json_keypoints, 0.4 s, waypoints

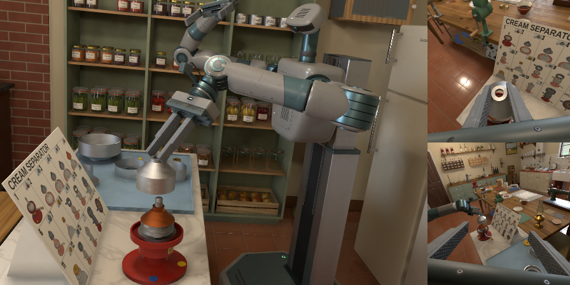R 464 -51 598, 55 77 -33, 73 -63 -27, 128. L 683 589 287, 60 36 -71, 52 -85 0, 33. Base. Camera 801 1526 601, -25 -93 -28, -97 23 9
{"right": {"points": [398.1, -144.0, 636.7, 409.6, -4.9, 617.5, 517.7, -97.9, 577.8]}, "left": {"points": [611.4, 545.7, 372.8, 697.2, 566.8, 287.4, 669.4, 612.2, 287.2]}, "base": [0.0, 0.0, 0.000]}

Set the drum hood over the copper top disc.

{"right": {"points": [398.1, -144.3, 636.5, 409.7, -5.1, 617.4, 517.7, -98.2, 577.8]}, "left": {"points": [605.9, 565.7, 329.2, 682.0, 604.9, 244.5, 670.7, 621.4, 244.4]}, "base": [0.0, -0.1, 0.000]}
